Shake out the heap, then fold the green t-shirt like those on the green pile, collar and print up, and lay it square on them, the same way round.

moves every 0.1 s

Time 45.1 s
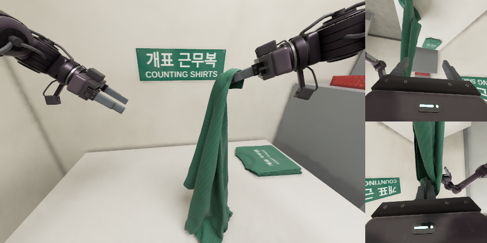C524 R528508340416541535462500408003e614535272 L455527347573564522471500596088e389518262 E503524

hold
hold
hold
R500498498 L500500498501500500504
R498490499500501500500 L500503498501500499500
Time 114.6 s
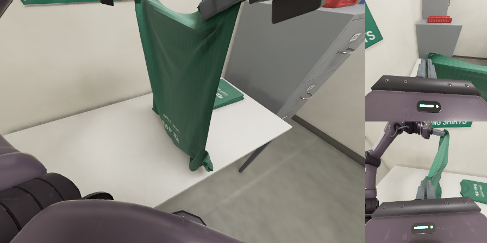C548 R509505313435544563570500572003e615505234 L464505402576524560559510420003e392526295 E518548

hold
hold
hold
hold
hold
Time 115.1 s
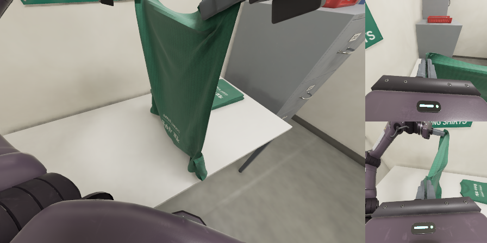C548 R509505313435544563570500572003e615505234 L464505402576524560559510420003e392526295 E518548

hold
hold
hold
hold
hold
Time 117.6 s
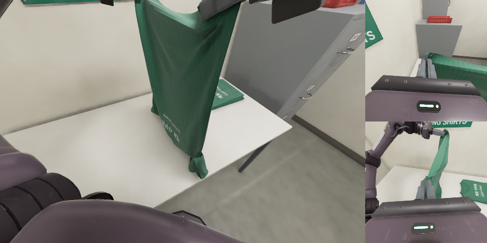C548 R509505313435544563570500572003e615505234 L464505402576524560559510420003e392526295 E518548

hold
hold
hold
hold
hold
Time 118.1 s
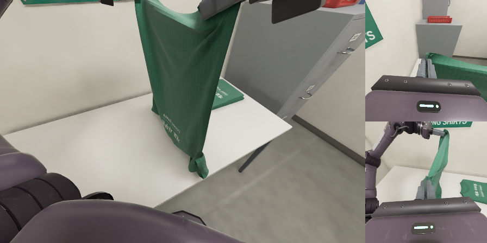C548 R509505313435544563570500572003e615505234 L464505402576524560559510420003e392526295 E518548

hold
hold
hold
hold
hold
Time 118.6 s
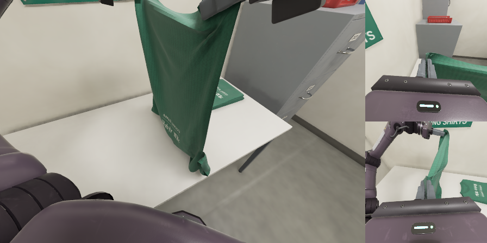C548 R509505313435544563570500572003e615505234 L464505402576524560559510420003e392526295 E518548

hold
hold
hold
hold
hold
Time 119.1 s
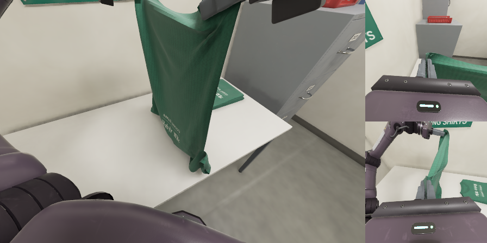C548 R509505313435544563570500572003e615505234 L464505402576524560559510420003e392526295 E518548

hold
hold
hold
hold
R502499498 L502499498 B499501500
R503499499 L503499499
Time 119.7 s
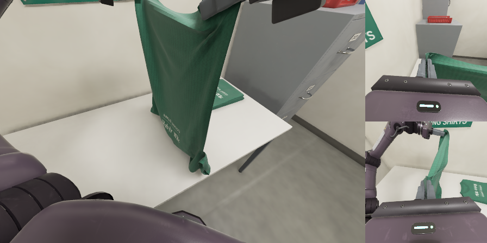C548 R510505313435544563570500572003e615505234 L465505402576524560559510420003e392526295 E518548

R504499499 L503498500 B498502500
R505499500 L505498500 B497503500
R506500501 L506499500e503495502 B495504500
R507500501 L506499501 B495505500
R508499501 L508498501 B494506500
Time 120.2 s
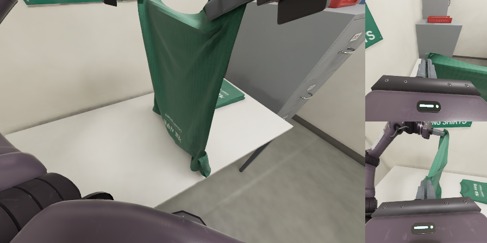C548 R512506315435544563570500572003e616507234 L467505403576524560559510420003e393525296 E518548

R509499502 L509499503 B493507500
R510499503 L510499504 B493508500
R511499503 L511498503 B492508500
R511499504 L512499503 B491508500
R512499503 L512499503 B491509500
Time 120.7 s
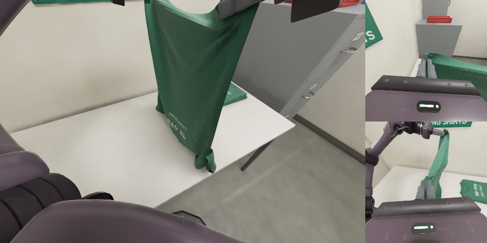C548 R517505318435544563570500572003e618509233 L472506406576524560559510420003e396523298 E518548

R514499503 L513498504 B491510500
R514500505 L513498505 B490510501
R514500506 L513499506 B489511501
R514499505 L514499505 B489511500
R514498504 L514498505 B489511500
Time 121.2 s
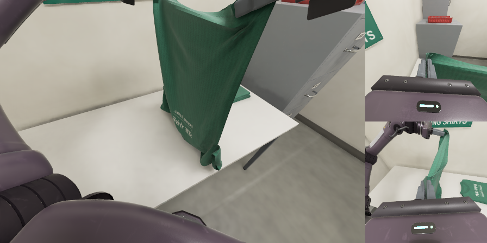C548 R525506321435544563570500572003e620512232 L480506410576524560559510420003e400521302 E518548

R515499505 L515498505 B488511500
R516500505 L516499505 B488512500
R515499505 L515499505 B488512500
R515499506 L514499505 B489511500
R515500506 L514499506 B489511500
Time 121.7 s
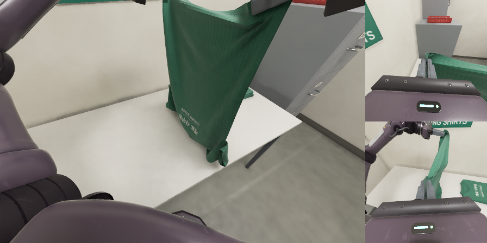C548 R533505325435544563570500572003e621514231 L488506414577524560559510420003e406519306 E518548

R515499505 L515499506 B489511500
R514499505 L515499506 B489511500
R514499505 L513498505 B489511500
R513500505 L513498504 B489511500
R512500504e500500499 L512499504 B490510500
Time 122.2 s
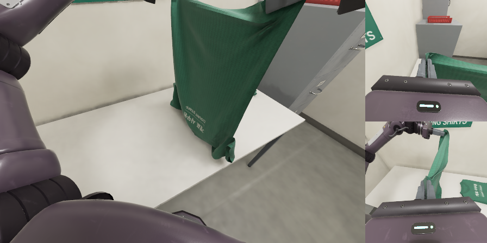C548 R540506329435544563569500572003e622516230 L495505418577524560559510420003e413518310 E518548

R512499504e499499499 L511499504 B491509500
R512499504 L512499504 B491509501
R511499503 L511499504 B491508501
R509499503 L509499502 B492508500
R508499502 L508498502 B493507500
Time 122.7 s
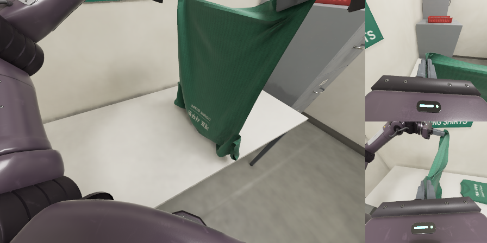C548 R546505332435544563570500572003e622516230 L501505421576524560559510420003e418517312 E518548

R508499502 L508499502 B494506500
R507500502 L506500502 B495505500
R506500501 L506499501 B496504500
R505499500 L505498501 B496504500
R504499500 L503498500 B497503500
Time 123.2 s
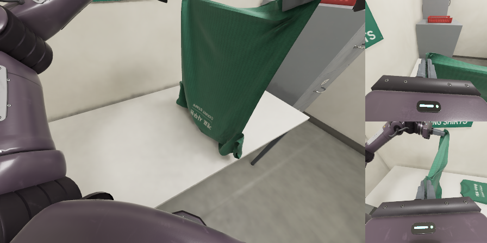C548 R550505334435544563569500572003e622516230 L505505423576524560559510420003e422516314 E518548

R502499499 L501499498
B499501500
L502500499
hold
hold
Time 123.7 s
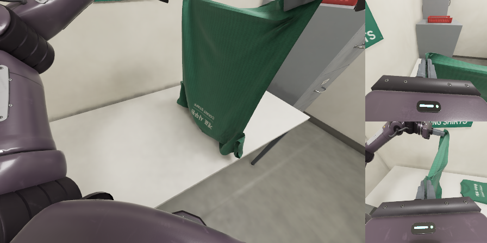C548 R550505334435544563570500572003e622516230 L505505423576524560559510420003e422516314 E518548

hold
hold
R495503496 L494503496
R489507493 L488507493500501501500
R482511490499500499500 L482510490501501502500
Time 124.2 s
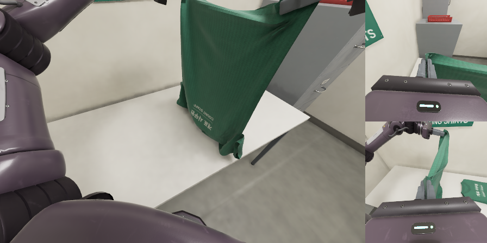C548 R548507333435544563570500572003e622517229 L503507422577525559559510420003e419517313 E518548

R477514488 L478514488501501503500
R476516488 L475516487500501503500
R478517488 L476517488500502503500
R479517488499500499500 L478518488500502503500
R479518488 L479518488500501503500
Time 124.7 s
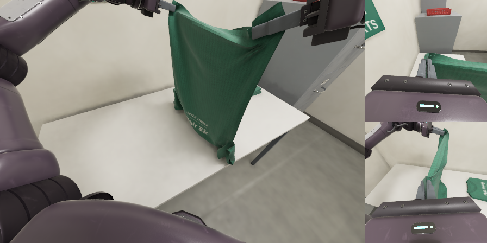C548 R536516327436546562570500572003e623518230 L491516416577529558556514418003e407522308 E518548

R479519488499499499500 L479518488501501503500
R479520488 L479519488501502503500
R480520488499499500500 L479520489501502503500
R481520488499499499500e499499504 L480520489501502503500
R481521488500498499500e498498505 L481521489501502504500
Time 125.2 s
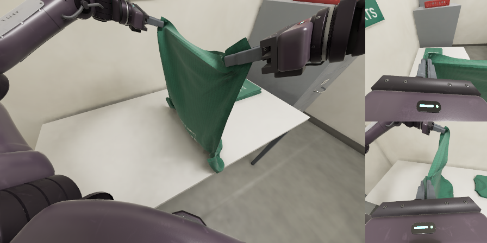C548 R524528322436548560569500573003e623519232 L479528410577532556553519417003e397528302 E518548

R481521488500498500500e499501507 L481521489501502504500
R482522489499498500500e498500508 L482522489501502504500
R483522489499498499500 L483522489501502504500
R484523489 L483522489501502504500
R484523489500498500500 L483522489501502504500
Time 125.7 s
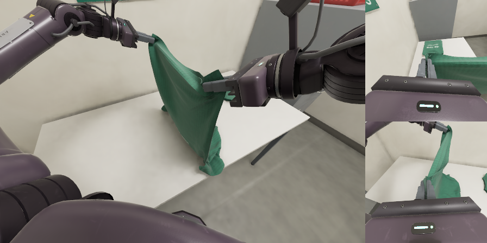C548 R514541317435549558566500575003e622518236 L468541405576537554548524416003e390534296 E518548

R484523489499498500500 L484522490501502504500
R485523490499498499500 L486522491501502504500
R488519492 L488519492501502503500
R493513494 L492514494
R497506495 L497506496500501501500
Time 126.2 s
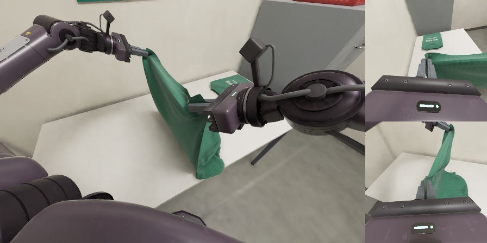C548 R506552313434550556564500577003e621519242 L461552401576540552544528415003e386539291 E518548

R500501497 L500500497
L501498498
hold
hold
hold
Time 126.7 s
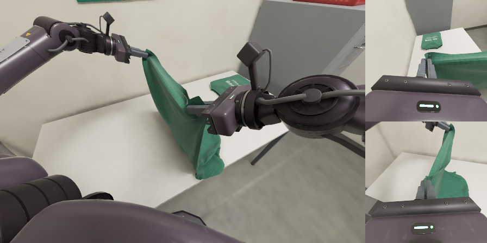C548 R506552312434550556564500577003e621519242 L461553400576540551543528414003e386539291 E518548

hold
hold
hold
hold
hold
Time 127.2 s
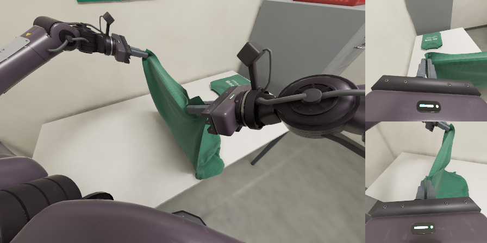C548 R506552312434550556564500577003e621519242 L461553400576540551543528414003e386539291 E518548

hold
hold
hold
hold
hold
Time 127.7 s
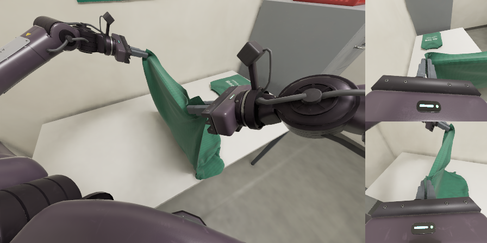C548 R506552312434550556564500577003e621519242 L461553400576540551543528414003e386539291 E518548

hold
hold
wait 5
R502499499 L502499499 B499501500
R503499500 L503499500 B498502500
R504500500 L504498500 B497503500
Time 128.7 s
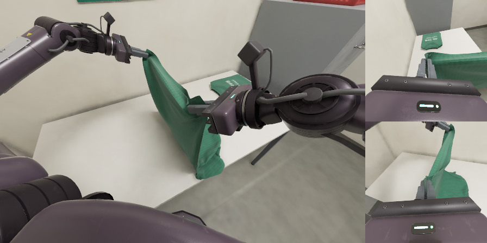C548 R506552313434550556564500577003e621519242 L461553401576541551543528414003e386539291 E518548

R505499500 L504498500 B497503500
R506499500 L505499501 B496504500
R507499501 L507499502 B495505500
R508499502 L508498502 B494506500
R508499502 L508498502 B494506500
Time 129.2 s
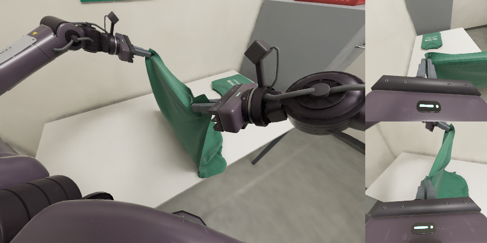C548 R510552314434550556564500577003e622521240 L464552402576540551543528414003e387538293 E518548

R509500503 L509499502 B493507500
R511500503 L510499503 B493507500
R511499503 L511499504 B492508499
R511499504 L512499504 B491509499
R512500504e503503494 L511499504e508492508 B491509500
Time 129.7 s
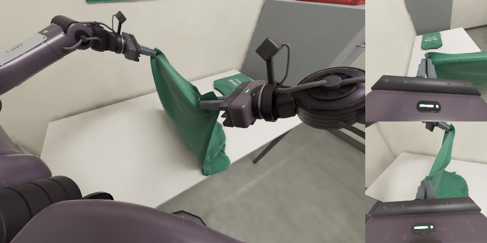C548 R515552317434550556564500577003e624524237 L470553405576541551543528414003e390536297 E518548

R512499504e503503493 L511498504 B491510500
R514499505e503504494 L513498504 B490510500
R514499505 L514499505500499500500 B489510500
R514499505 L514498505 B489511500
R515499505 L515498505 B489512500
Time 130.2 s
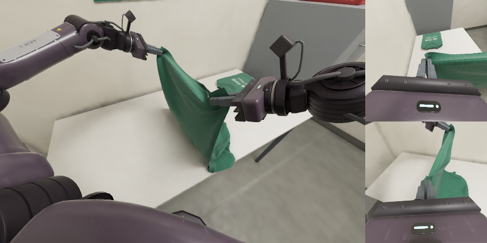C548 R522552321434550556564500577003e626526233 L477552409575541552543528414003e394533301 E518548

R515500506 L514499506 B489511500
R515500506 L514500506 B489511500
R515499506 L515499506 B488512499
R515499506 L515498506 B488512499
R515499505 L514498505 B488512500
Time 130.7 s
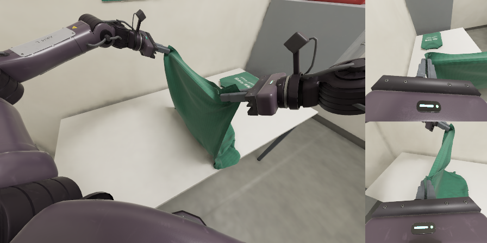C548 R530553325434550556564500577003e627529230 L485553413575541552544528414003e400531306 E518548

R515499505 L515499505 B488512500
R515499506500499500500 L515499506 B489511500
R515499506 L514499506 B489511500
R515500506 L514499507 B489511500
R514500505 L514499505 B489511499
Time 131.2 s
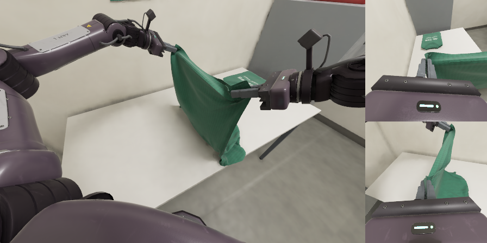C548 R538553329433550555563500577003e628531228 L493553417575541552543528414003e406530311 E518548

R513499505 L513498504 B489511500
R513499505 L513499504 B489511500
R512499505 L511498505 B490510500
R512499505 L512498505 B491509500
R512500504 L512499505 B491509500
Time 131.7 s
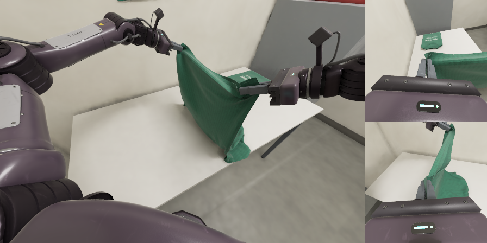C548 R545552333433550555564500577003e629532228 L500552421575540552544528414003e412529315 E518548

R512500504 L511500504 B491509499
R510499503 L509499503 B492508500
R508498502 L508498503 B493507500
R508499503 L508499502 B494507500
R508500503 L508500502 B494506500
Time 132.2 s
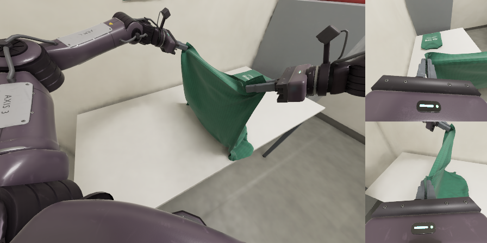C548 R551552335433550555564500577003e629533228 L505552423575541552543528414003e417529318 E518548

R507499503 L506499503 B495505500
R506499501 L505499501 B495505500
R505499500 L504498501 B496504500
R503499500 L503499500 B497503500
R503499500 L503498500 B498502500
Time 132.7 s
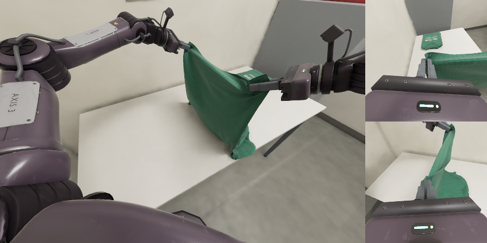C548 R554552337433550555564500577003e629533228 L508552425575541552544528414003e420529319 E518548

L502499500 B498501500
R501499499
hold
hold
hold
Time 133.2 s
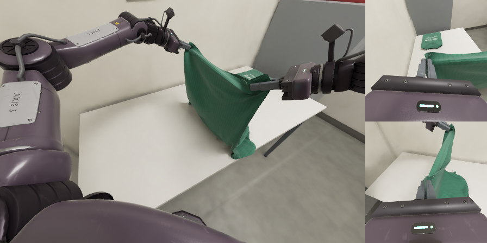C548 R554552337433550555564500577003e629533228 L508552425575541552544528414003e421529319 E518548

hold
hold
R495504496 L495503496501501501500
R489509493 L489509493501501502500
R483514490499499499500 L483515490501502503500
R478518488499498499500 L479518488501503504500
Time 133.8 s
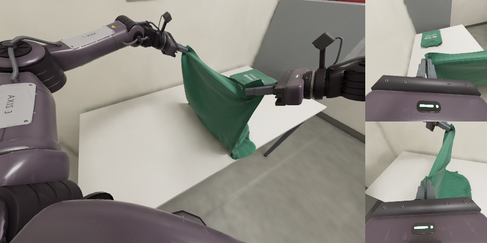C548 R550556335433550554563500578003e629534228 L504557423575542551541530414003e416530317 E518548

R477521487499498499500 L477520487501503504500
R478522487 L477521488501503504500
R478521487500498499500 L478521488502503504500
R478521488500498499500 L479521488502503504500
R478521488499498499500 L479522488501503504500
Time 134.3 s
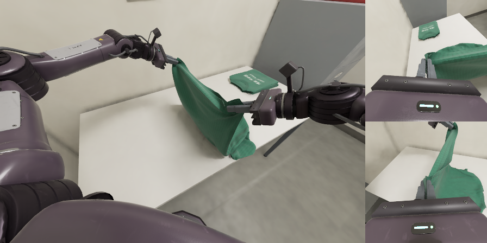C548 R537569329432552552560500580003e629536230 L492569417574547548534536413003e406533312 E518548

R478521487499498499500 L479521487501503504500
R479522487e498499510 L478521487501503504500
R479522487499499499500e497499513 L478521488501503504500
R479521487499498499500 L479522488502503504500
R479522488499498499500 L479522489502503504500
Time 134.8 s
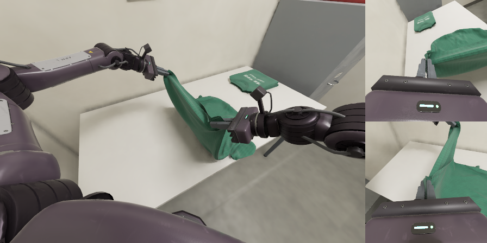C548 R525581322432554549558500581003e628537237 L480581411573551545526540412003e399537307 E518548

R480523488500498499500 L480522488501503505500
R480523488500498499500 L480522488501503505500
R480522488499498499500 L480522488501503504500
R480522488499498499500 L479523488501504504500
R480523488499498499500 L479523488502504504500
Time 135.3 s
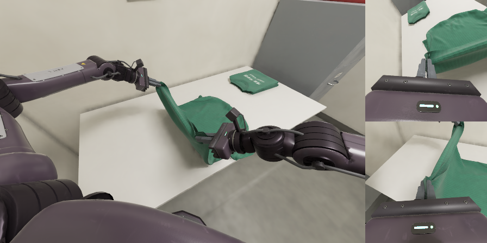C548 R513594317431556545555500584003e625540247 L468594405572556541517544412003e394540302 E518548

R481524488500497499500e491507521 L480523488502503505500
R481523488500497499500 L481522488502504505500
R482524488499497499500 L481523489502504504500e495510496
R481524488499497499500 L481524489502504504500e497512497
R481524488500496499500 L481524489502504505500e496508497
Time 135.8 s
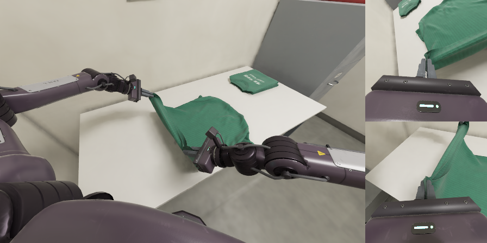C548 R502608311430559541550500587003e620545258 L457608399570560538506548413003e390544298 E518548

R481524489500496499500 L481523489502504505500
R482524489499497499500 L481523488501504505500
R482524488499497499500 L481523488502503504500
R482524488499497499500 L481524489502503504500
R482524488499497499500 L481524489502504505500
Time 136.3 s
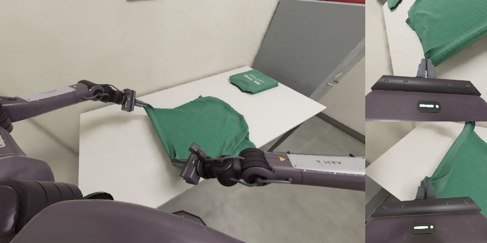C548 R492622305429561535544500590003e612555269 L446623393567565536496551414003e388548295 E518548

R481524489500497499500 L481523489502504505500
R481524488500496499500e481515516 L481524488501504504500
R482524488499497499500 L481523489502503504500
R482524489499498498500 L480523489502503504500
R482523489499498498500 L482522489502503504500
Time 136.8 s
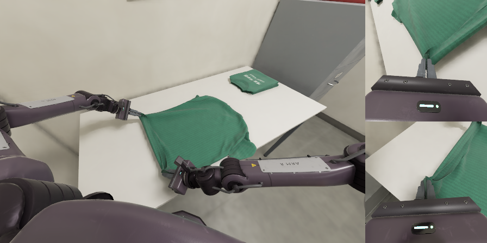C548 R481636299428563530539500592003e602564277 L435636387564569533485553417003e387550294 E518548

R485518491500498499500 L486518491502502503500
R490513493500499499500 L489513493501501502500
R496506496 L495506495500501501500
R500501497
L501498499
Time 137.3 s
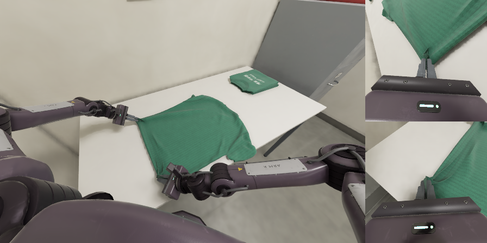C548 R476642297429564529537500593003e597569279 L430643385563571532482554418003e387551294 E518548

hold
hold
hold
hold
R501499500 L501498499
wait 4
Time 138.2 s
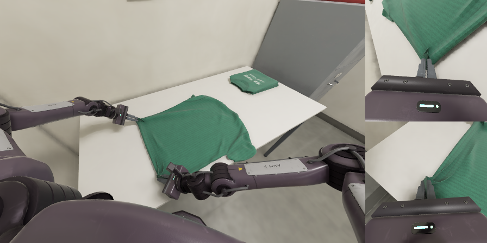C548 R476642297429564529537500593003e597569279 L430643385563571532482554418003e387551294 E518548

R498502498 L498500498
R496504496 L496503497
R496504496 L495504496
R496504497 L496503496
R498502497 L498501497
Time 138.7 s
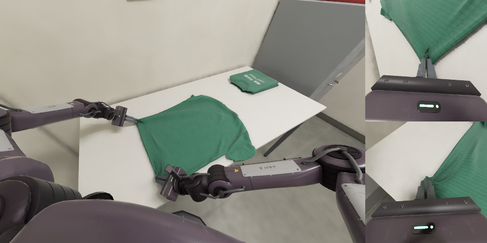C548 R474645296429564529537500593003e595571280 L428645384563571532482554418003e387551294 E518548

hold
hold
hold
R500500499500499500532 L500499499501500500527
hold
R501499499500500500500 L500499499500500500500
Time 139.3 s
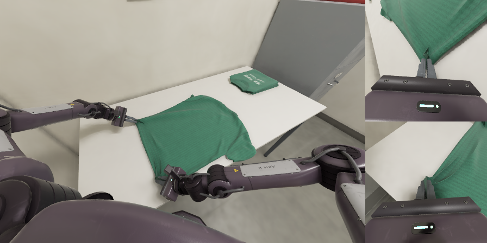C548 R474645296429564528537500593008e595571280 L428645384563570533482555418003e387552293 E518548

hold
hold
hold
hold
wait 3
R501490498 L499489498
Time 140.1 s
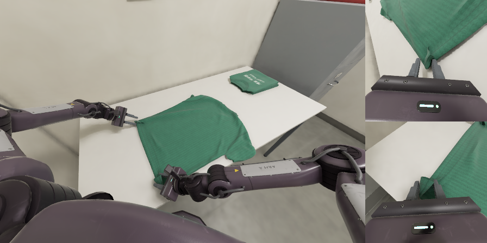C548 R474644296429564528537500593035e595571280 L428645384563570532482554418030e387552294 E518548

R501479498 L497480497
R502473498 L496474496
R502471498 L497473496
R503470499500501500503 L497473497500500500507
R506474501499506499500e501482503 L499477496498500502500e499486499
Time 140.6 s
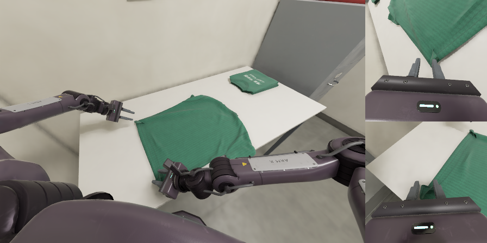C548 R475630296429564529538500593035e598563280 L426632383563570533482554418030e383549287 E518548

R509479503497512498505 L501480497496499505514
R514481505496515498500 L504481497495499506500
R519483506496516498507 L506483494495499506506
R524484508496517497500 L507484492496500506500
R528485509496517497500 L507484491496500507507
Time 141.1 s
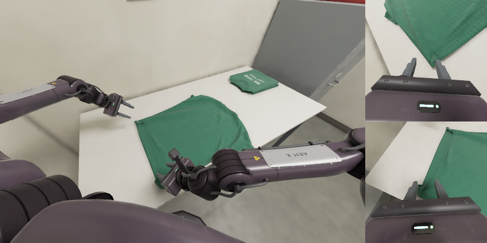C548 R483620299442570542562504578043e599555280 L428623381555579527478546414050e383545287 E518548

R533486511496517498500 L509486491496500507500
R538487513496517498505 L512487491496499506507
R542488513496516497500 L516488491496499506500
R545490514496515497500e517481485 L517489491496500506505e506495510
R547492515496515497500 L518490491496500505500e506497510
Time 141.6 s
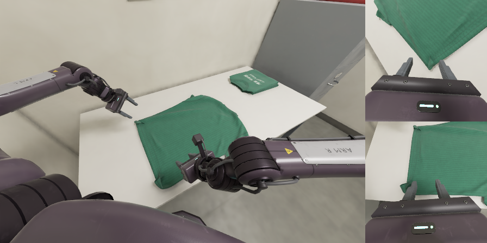C548 R505613307460575552583506555048e607546274 L435616376545587522474536410069e384542289 E518548

R547492515496514498503 L518492490496499505505e506497510
R547493515497513498500 L519492491496499505500e508495512
R547494515497513498500 L520494491496500504505e508494512
R547495515497512498500 L521495491497500504500
R547495515497511498503 L521495491497500504504
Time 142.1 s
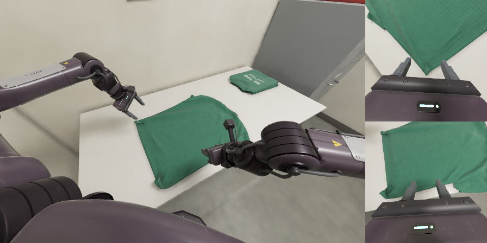C548 R531610316476580555595506532051e618541260 L445613372536592515472526408079e387540294 E518548

R547496515497511498500 L521495492497500504500
R546497515498511498500 L521496492498499504504
R547497515498510498500 L521497492498499504500
R547497515498510498503 L522497492497500503504
R546498515498510498500 L523497492497500503500
